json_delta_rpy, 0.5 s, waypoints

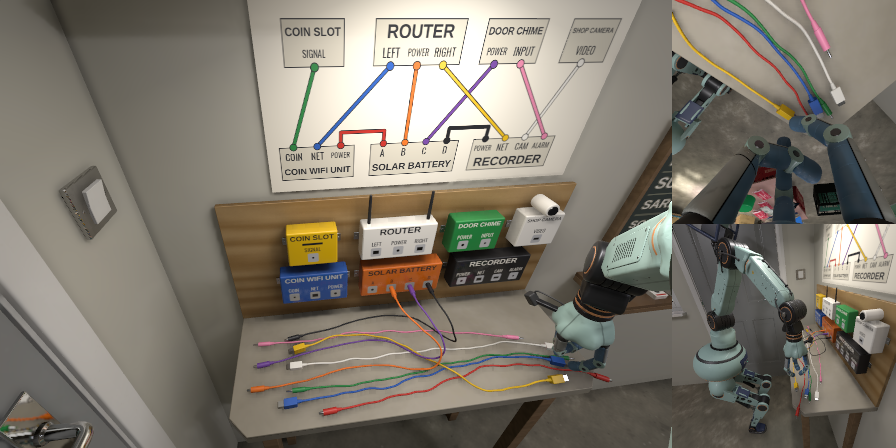R 372 -318 842, -1 -5 -100, 14 -99 5, 26, tips 0 29 102, 14 8 147, -17 10 147. Base. Head -8 34. Camera 69 199 1428, 82 -11 -56, -13 -99 0

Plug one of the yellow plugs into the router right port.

{"arm": {"position": {"x": -0.3, "y": -0.4, "z": 1.4}, "rotation": {"roll": -0.1, "pitch": -1.3, "yaw": 0.2}, "grip": 0.20, "thumb": {"thumb_x": 0.0, "thumb_y": 0.0, "thumb_z": -0.3}, "index": {"index_x": 3.0, "index_y": 2.0, "index_z": 0.0}, "middle": {"middle_x": -0.4, "middle_y": 0.0, "middle_z": -0.5}}, "base": {"forward": 0.3, "left": 0.0, "turn_left": 0.0}, "head": {"pan": 0.1, "tilt": 0.1}}
